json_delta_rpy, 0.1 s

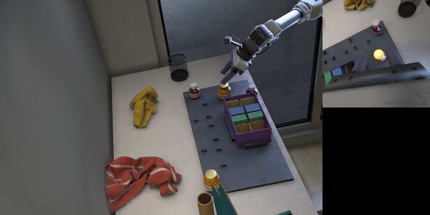R 674 -374 120, 55 -33 -77, -52 -86 0, 53. Base. Camera 1277 730 1094, -21 -73 -65, -90 41 -16

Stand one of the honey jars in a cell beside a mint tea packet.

{"arm": {"position": {"x": -1.0, "y": -0.5, "z": -1.2}}}
